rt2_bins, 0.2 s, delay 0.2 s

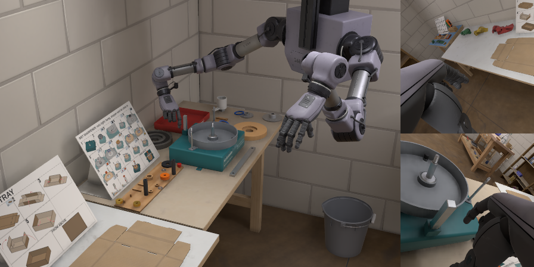R 340 -594 147, 0 2 -100, 15 99 2, 47, tips 15 4 124, 24 88 126, 5 43 74, -11 41 66, -27 38 59. L 593 425 527, 0 0 -100, -100 0 0, 96, tips 15 12 123, 26 -105 124, 5 -106 125, -16 -106 122, -40 -102 103. Base. Camera 1626 1371 1202, -53 -73 -43, -80 60 -1

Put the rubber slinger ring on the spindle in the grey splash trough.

0 128 128 128 128 128 128 130 128 128 128 128 128 128 128 128 128 128 128 128 128 128 128 128 128 128 128 128 128 0 128 128 128 128 128 128 128 128 128 128 128 128 128 128 128 128 128 128
